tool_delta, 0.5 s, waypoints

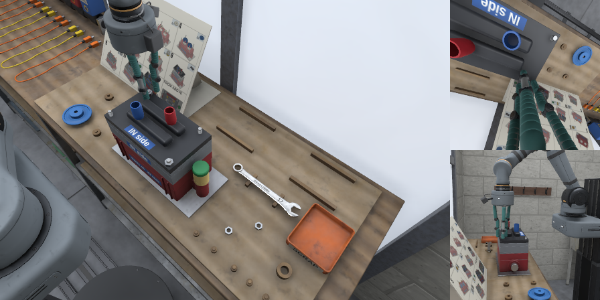R -183 516 561, 0 100 0, -91 0 -41, 27. Base. Camera 1560, 2 81 59, 100 -2 0

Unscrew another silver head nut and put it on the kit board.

R500500502500500573485 B500500500
